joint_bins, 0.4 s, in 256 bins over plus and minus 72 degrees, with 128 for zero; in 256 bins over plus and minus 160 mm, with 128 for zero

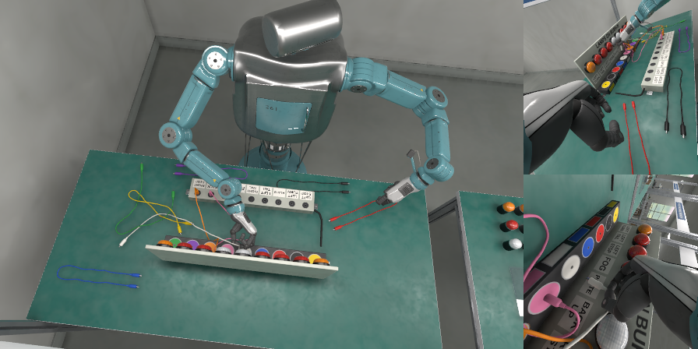R joints 53 32 -70 95 3 -39 -12, 610 -107 131, 82 -26 -52, 29 96 -3, 0, tips 18 41 107, 19 53 108, 7 46 62. L joints -9 70 17 105 103 -72 -30, 371 397 189, -17 -20 -96, -77 64 0, 10, tips 17 -29 106, 17 -65 108, 6 -44 74. Torso joints 353. Base. Camera 841 -40 1293, -42 -1 -91, -10 99 3

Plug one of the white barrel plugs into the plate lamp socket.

123 122 129 118 119 135 130 0 128 126 130 128 130 130 128 129 128 128 128 128 128 128 128 128 27 128 128 128 128 128 128 128 128 128 128 128 128 128
